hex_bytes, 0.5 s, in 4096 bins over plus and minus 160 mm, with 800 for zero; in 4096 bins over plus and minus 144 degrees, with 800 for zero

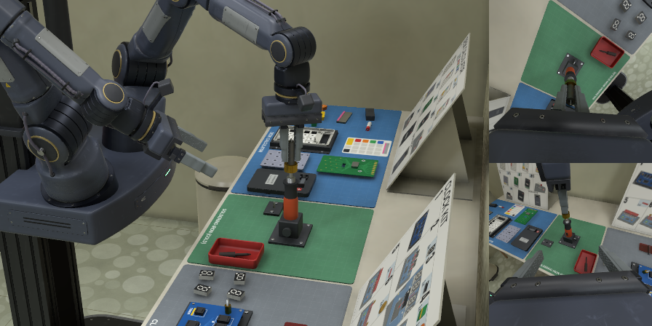R -94 668 1433, 79 59 16, 20 0 -98, 110. L 76 687 1479, -1 100 1, -99 -1 -16, 14. Base. Camera 1675, -1 43 90, 100 2 0

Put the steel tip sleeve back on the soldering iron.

800800800800800800006804804850800800800FFF800800800
